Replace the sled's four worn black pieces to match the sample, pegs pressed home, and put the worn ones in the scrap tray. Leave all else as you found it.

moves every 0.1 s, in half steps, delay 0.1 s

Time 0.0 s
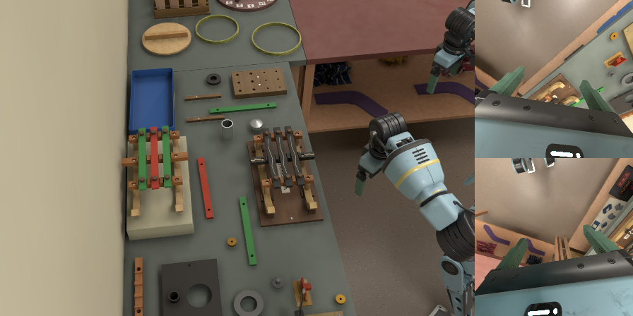C551 R657789564500600499426500433110e722758598 L595806482501600499426500433110e630770416

hold
R500494500e496502501 L500494500
R501482497e489504504 L502482499e497492499
R501466497e487498504 L502468499e495480497
R500454500501500502500e487486500 L499456498e497466499
R500446500e489476493 L500446500501500502500e500458500
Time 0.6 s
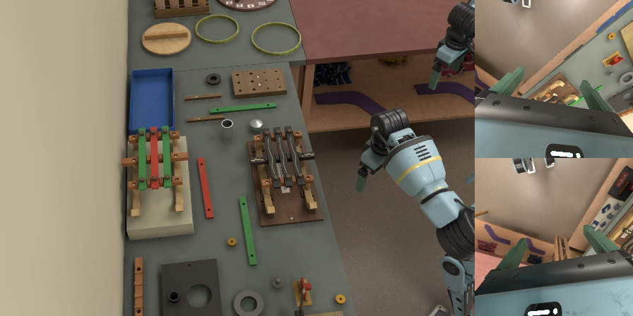C551 R658782564500600499426499433110e719757598 L595799481500600499426500433110e630765416

R502450499e493472490 L500450500e500458500
R500458500e496472493 L500458500e500462500
R500464500e496474495 L500462500e500464500
R500466500e496472495 L500464500e500464500
R500464500e496472495 L500464500e500464500
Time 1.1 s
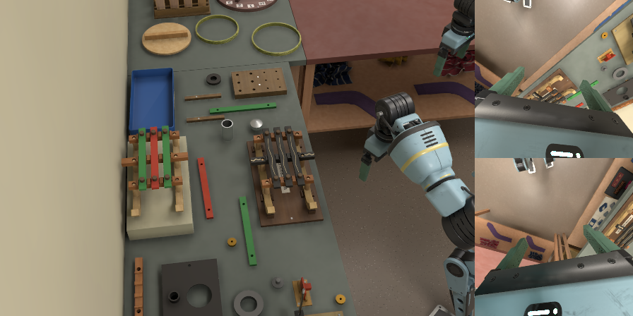C551 R658770564500600500426499433110e718749597 L595787481500600500426500433110e630754416

R498464501e496472493 L498464501e498464501
R498470501e497474497 L498470501e497466499
R498482501e498478501 L499482503499500498500e495472497
R499496503499500498500
hold
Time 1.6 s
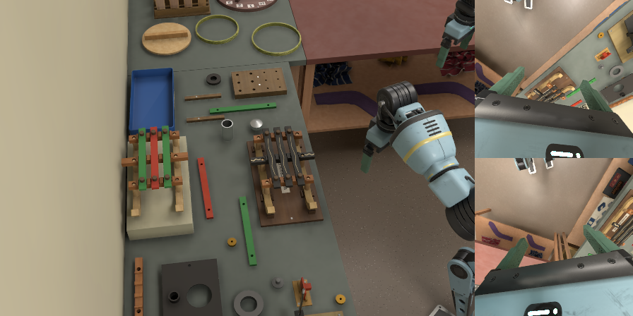C551 R657763564500600499426500433110e718743596 L595781482500600499426500433110e629746416

hold
hold
hold
B501500501
L500500500 B505499506
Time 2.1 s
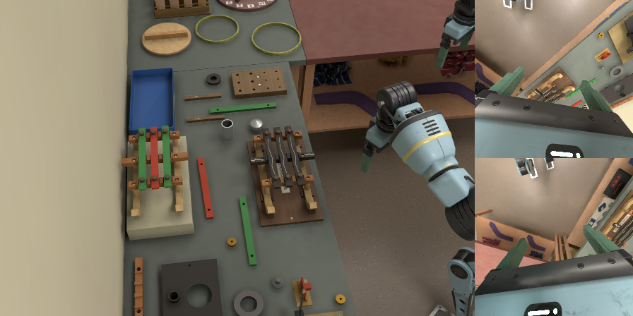C551 R657764564500600499426500433110e718743596 L595781482501600499426500433110e629747416

B513498515
B522498524
B531497533
B538497541
B545496549
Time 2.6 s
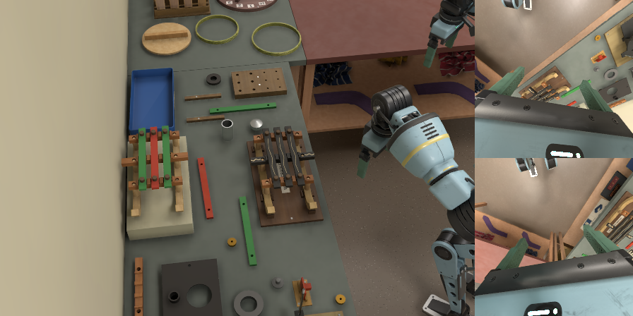C551 R643763566500600499433500426110e699743604 L589781477500600500433500426110e630747415

B551496556
B556496562
B561496566
B565496570
B567496574
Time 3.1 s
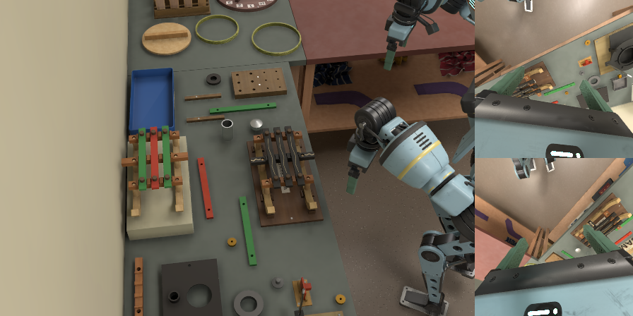C551 R612763564501600499450500413110e665743613 L579781466500600500450500413110e632747415

B568496576
B569496576
B569496575
B567496573
B564496570
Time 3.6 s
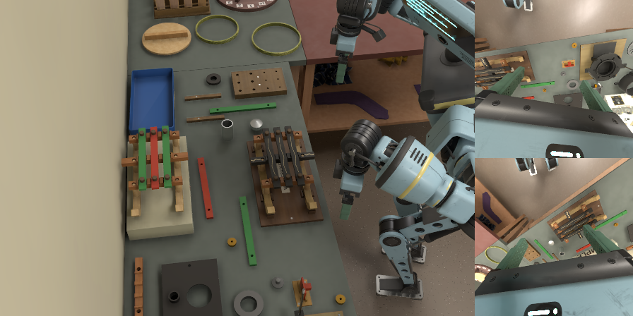C551 R569763550501600500480500402110e599743611 L568781446501600500480500402110e635747414

B561497567
B556497562
B551496556
B545496549
B538497542
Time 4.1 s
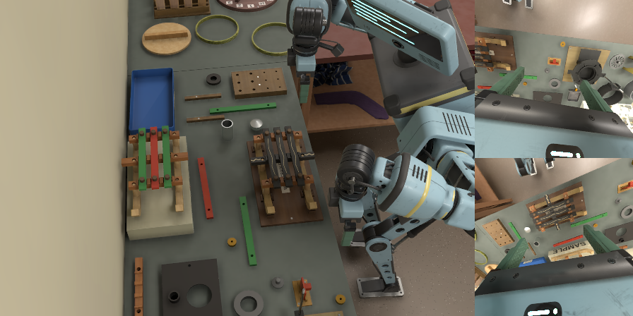C551 R541764531501600500503500400110e557743598 L564781430501600500503500400110e637747414

B530497533
B522497524
B514498516
hold
hold
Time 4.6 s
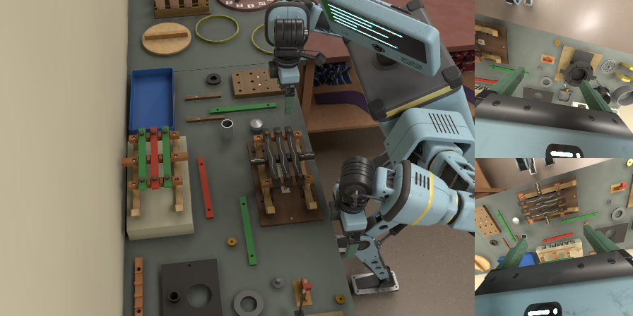C551 R533764523501600500512500401110e542743591 L564781424501600500511500401110e638747414

hold
hold
hold
hold
R502500499
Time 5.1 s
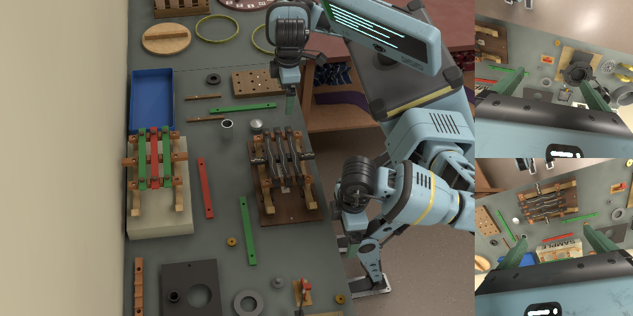C551 R533763523501600500511500401110e543743591 L564781424501600500511500401110e638747414

R505502496497500497500
R508504493494500494500
R510504491491500490500e494506508
R514506485485500486500e492508513
R520506483482500483500e490508514
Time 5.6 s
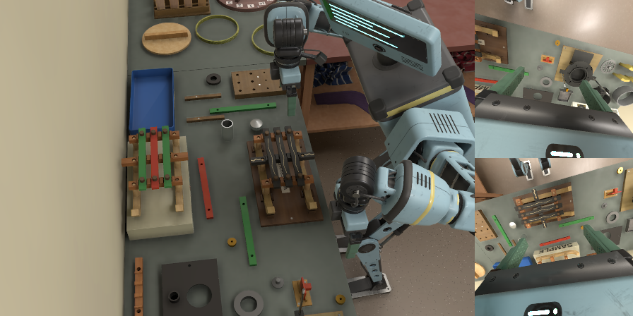C551 R536764521508599492511491401110e541745593 L564781424501600500511500401110e638747414

R525504481481502479500e488514516
R531500479479504473500e487516519
R534496476476504470500e486520521
R538488475473506467500e484526528
R541482478471508461500e482528529
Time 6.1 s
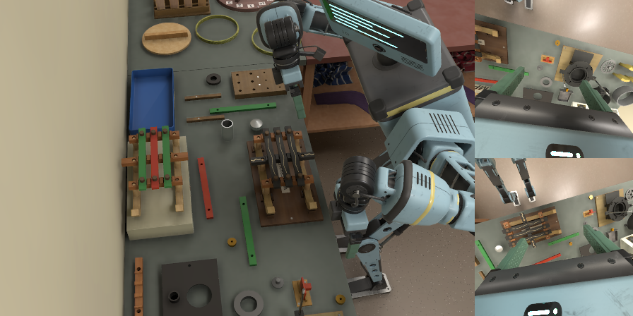C551 R544764515532590470502468405110e538750598 L564781424501600500511500401110e638747414

R542472480471510455500e483528533
R543462482471512448500e483532531
R539450485472514444500e484534535
R533442491472516440500e484534537
R525432498475516435500e486538540
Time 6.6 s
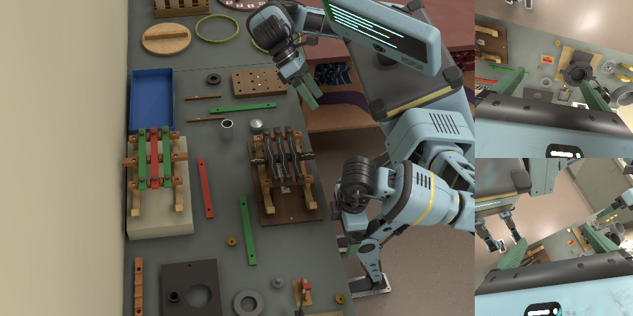C551 R555752511563554444470451419110e533758608 L564781424501600500511500401110e638747414

R514422504478518431500e488542540
R501416508481520426500e489544545
R482418516483520421500e491548543
R465418522486518418500e494550548
R448424527489518413500e498548545
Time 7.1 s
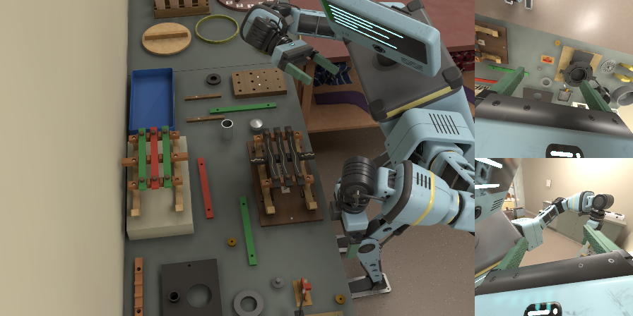C551 R553729514567494426427476436110e531770620 L564781424501600500511500401110e638747414

R430440531494518409500e499552551
R417450535498518410500e504548551
R402476536504516406500e506554551
R398490537504514406500e510546551
R393520534507512405500e513548548
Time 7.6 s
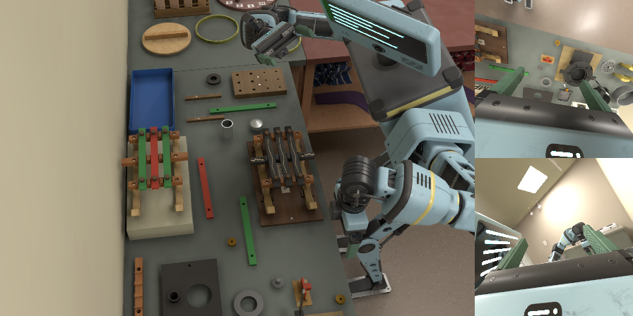C551 R529719524527449418427545449110e532783634 L564781424501600500511500401110e638747414

R397540533512510406500
R403564531514510407500
R415586529517508408500
R430602531517506410500e523538545
R447618530521506414500e525536545
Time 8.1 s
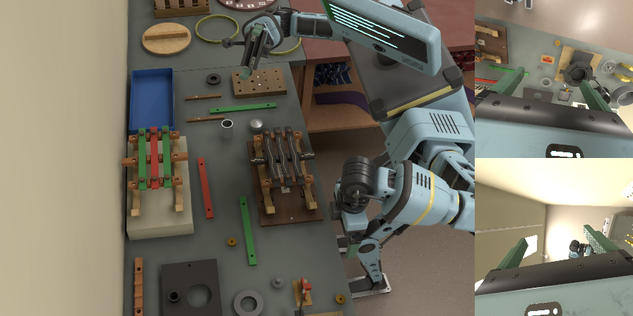C551 R505739533476461411488592463110e537794647 L564781424501600500511500401110e638747414

R467628529524504417500e526532542
R486632530525502421500e528528541
R506636532525502422500e529526539
R523634533527500426500e529522537
R536628535529498432500e526516536
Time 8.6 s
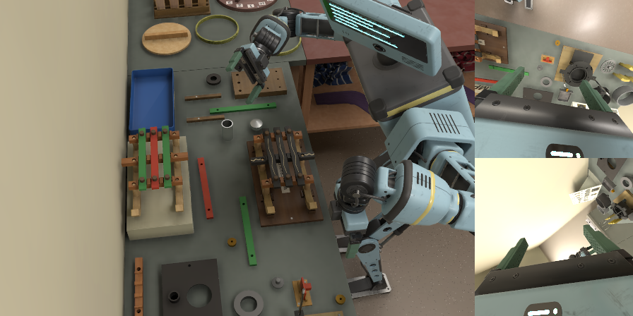C551 R502772540461503408552584481110e544801656 L564781424501600500511500401110e638747414

R548618537530498436500e525512532
R559608540529498440500e526510529
R565596540527496447500e526508527
R568588541526496452500e523510524
R568574541526496456500e519508521
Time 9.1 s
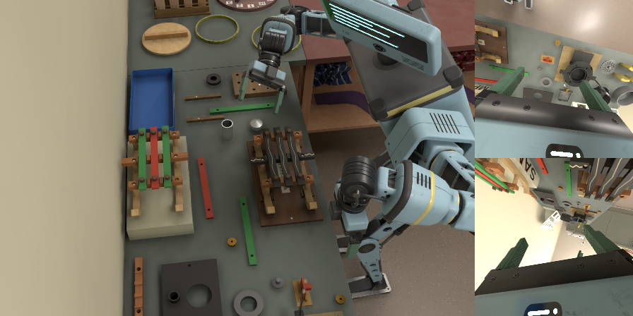C551 R520804552480548415592540501110e553806667 L564781424501600500511500401110e638747414

R565560540523496461500e519504519
R562550537523496465500e516500516
R557542532520494470500e514504512
R547534529515494476500e514506510
R539526523513496481500
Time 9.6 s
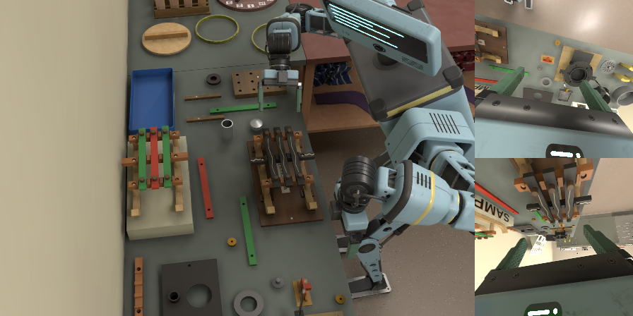C551 R536817562501567426599509510110e558807671 L564781424501600500511500401110e638747414

R531520519510498486500
R521512512508498491500
R511506507504498494500
hold
hold
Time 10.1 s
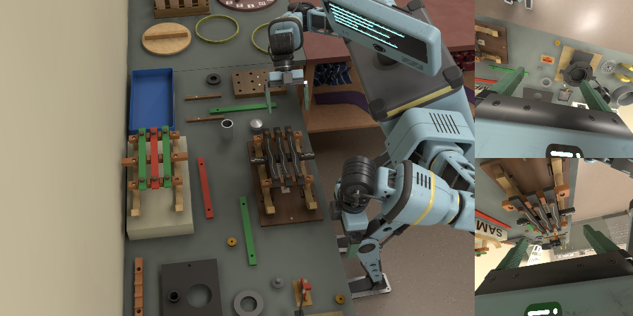C551 R541821565508571430599500512110e559807672 L564781424501600500511500401110e638747414

hold
L500502500
L498508501503504501500
L497518503508508504500e504520492
L493528504513512506500e509530489
L487538511516518510500e503544484
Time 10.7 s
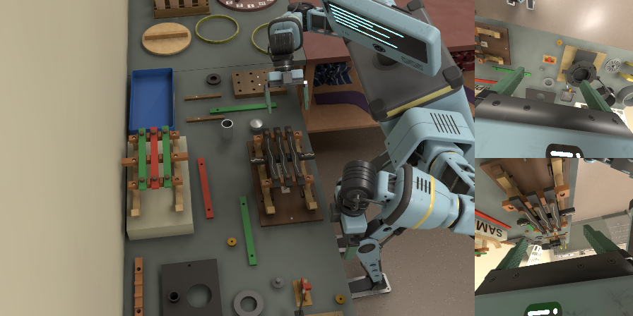C551 R541820565508571430599500512110e559807672 L564785425498600505505506400110e638751413

L481548521519526513500e500556481
L472554532522530516500e498566480
L466556545523536520500
L458558560524542524500e476580483
L451552577523546526500e464580486
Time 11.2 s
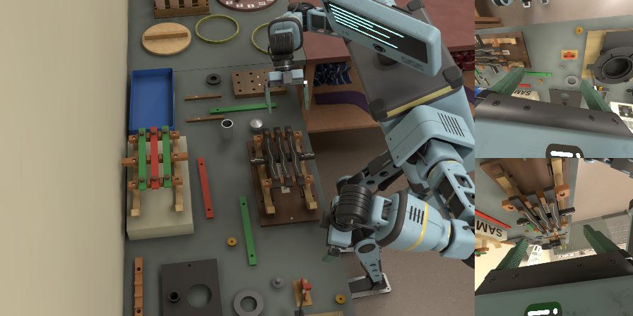C551 R541820565508571430599500512110e559807672 L557798434488596526476523405110e637765408

L446544595524550528500e455578491
L447536609522554531500e444572495
L450524619521554533500e435558502
L456512625517554534500e427550509
L465502627515554533500e424540512
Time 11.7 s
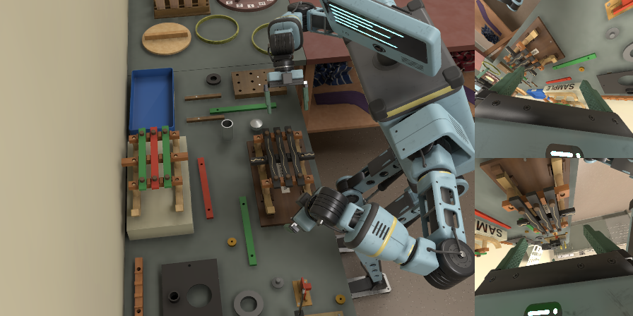C551 R541821565508571430599500512110e559807672 L542808466483582555424525440110e618788407

L474496622512550532500e429528514
L484496612511546528500e432522518
L494492599508540525500e439512520
L499492582507534521500e450502516
L502492566506526517500e459500515
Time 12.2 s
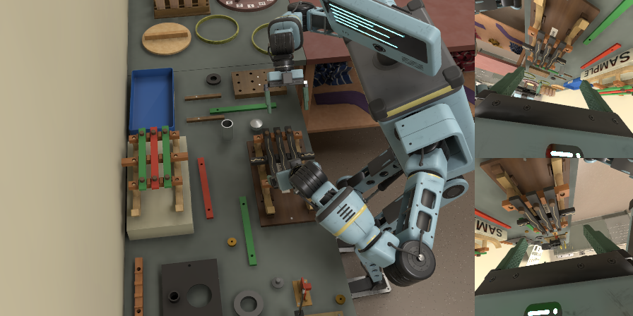C551 R541820565508571430599500512110e559807672 L538806493489573568403507476110e603793411

L504494545502518512500e470502512
L502496525502510506500e487500504
L501498508501504502500
hold
hold
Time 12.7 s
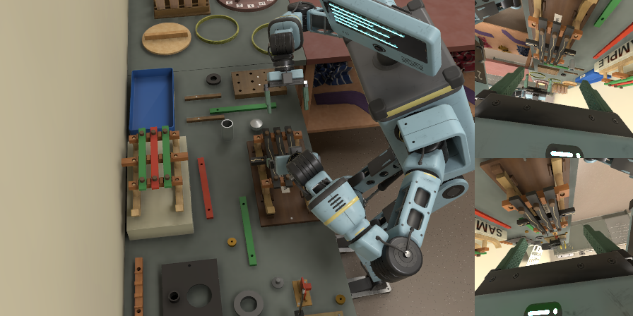C551 R541820565508571430599500512110e559807672 L539805502492571570401500489110e596793414

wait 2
R501506497515500501460 L499510515498500501460
R501512496530500503460 L496520533494500500460
R500518494548500506460 L492534555489500497464
R500522494564502509460 L490544575484500497500
R498520494568502510460 L490550585483500499500
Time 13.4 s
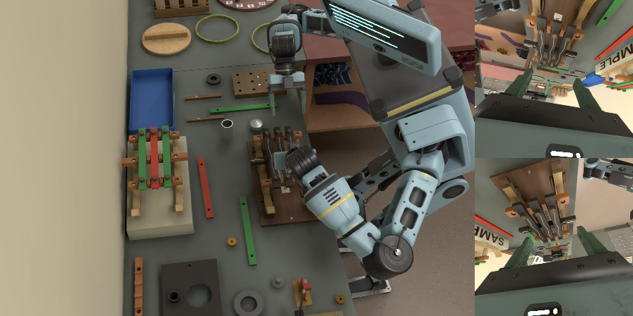C551 R542823564507584446599499512080e550804664 L538809509493574567401500489073e589795417

R501518496566500508460 L490552587483498499500
R501514497555500508468e451446407 L490552587482498497500
R502508499540500506500e469446436 L490548581482500497500
R501504502520500504500e486466469 L493536563485500500500
L496522541492500501500
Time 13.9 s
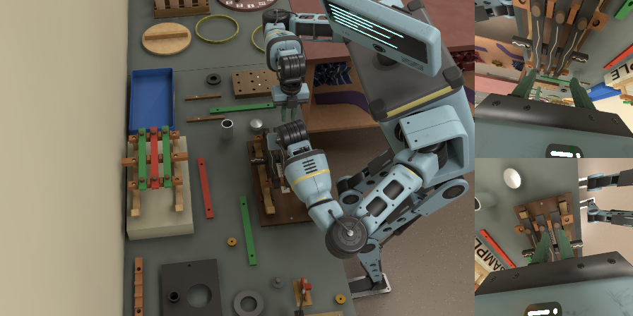C551 R542828563500600500599500511020e533789637 L535824534494585552401500489066e565800438

L500510519
L499502504
L499500498500500500500
hold
L500500500
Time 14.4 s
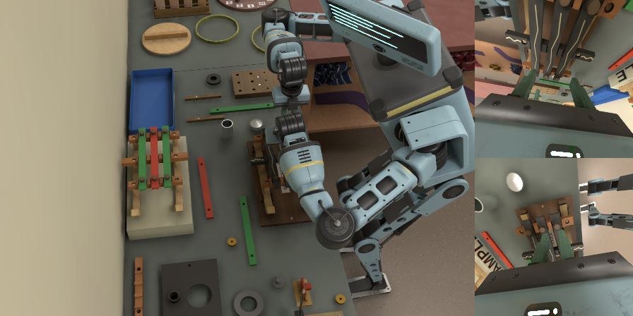C551 R542828563499600500599501511020e533789637 L535826538494586550401500488066e563800440

hold
hold
R502518499e501496504 L505502515
R504540501e502494508 L508508531
R504552501e502508508 L508530539499502498500
R504556501499500498500 L509554535e491524524
